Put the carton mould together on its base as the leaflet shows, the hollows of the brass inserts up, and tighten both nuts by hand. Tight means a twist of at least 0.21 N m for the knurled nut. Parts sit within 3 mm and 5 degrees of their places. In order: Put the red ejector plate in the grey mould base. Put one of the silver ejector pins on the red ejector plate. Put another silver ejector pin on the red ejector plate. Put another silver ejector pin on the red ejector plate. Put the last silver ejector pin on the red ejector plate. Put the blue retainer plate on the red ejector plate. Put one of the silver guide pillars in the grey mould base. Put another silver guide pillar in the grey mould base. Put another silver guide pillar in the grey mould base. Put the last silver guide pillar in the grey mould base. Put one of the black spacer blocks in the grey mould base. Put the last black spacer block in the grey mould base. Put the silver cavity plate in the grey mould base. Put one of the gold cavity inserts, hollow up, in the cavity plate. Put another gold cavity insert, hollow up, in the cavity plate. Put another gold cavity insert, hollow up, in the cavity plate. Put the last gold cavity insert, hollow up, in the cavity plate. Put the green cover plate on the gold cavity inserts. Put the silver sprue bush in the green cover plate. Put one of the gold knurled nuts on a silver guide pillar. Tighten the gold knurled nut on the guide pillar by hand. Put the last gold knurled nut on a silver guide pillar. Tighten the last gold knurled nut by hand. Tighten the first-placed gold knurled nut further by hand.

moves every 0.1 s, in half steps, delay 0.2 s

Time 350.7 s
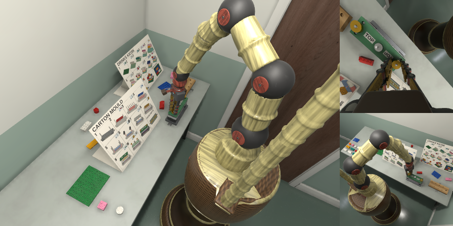C549 R530721449500600501537500407028e557560405

R502496499500570500500
R501496496500554502500
R500498498501524502500
hold
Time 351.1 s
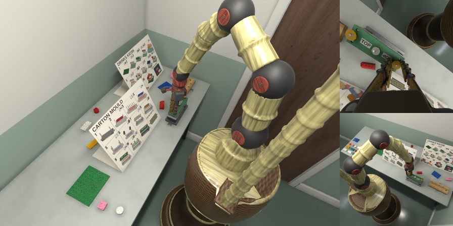C549 R530721448501600500513500401028e557560405

hold
R500496498500540500500
R500496498500572500500
R502496499500556500500
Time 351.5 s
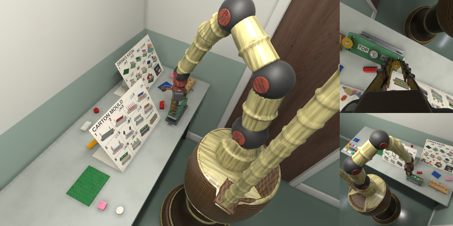C549 R530721448500600500503500400027e557560405

R504498499
R504498499500506498500
R504498499500502498500
hold
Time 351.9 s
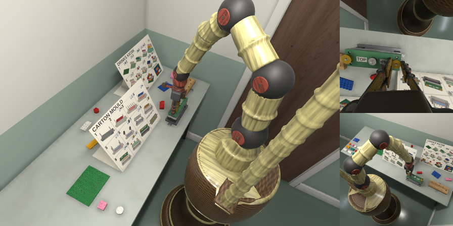C549 R530721448499600500469500405027e557560405

R504498499500506500500
R504498499500540500500
R504498499500568500500
R507498498500552500500
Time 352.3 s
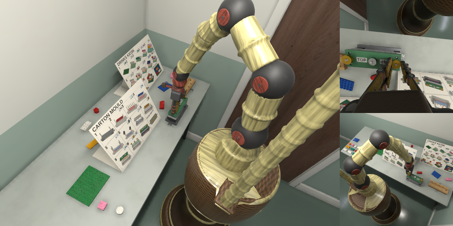C549 R530721448500600500467500406027e557560405

R505498495500522500500
hold
hold
R502496499500502498510
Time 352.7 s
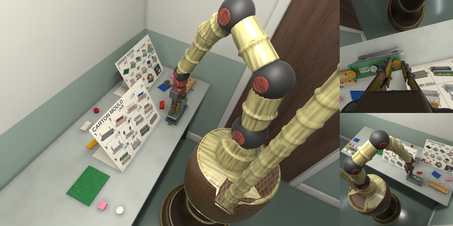C549 R530721448499600500439500421028e557560405

hold
R502496500500500500500
hold
hold
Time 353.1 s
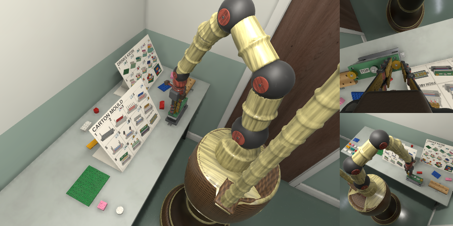C549 R530721448500600500438500422027e557560405

R500498498
R500498498500492500500
R500498498500454500500
R500496498500412500500
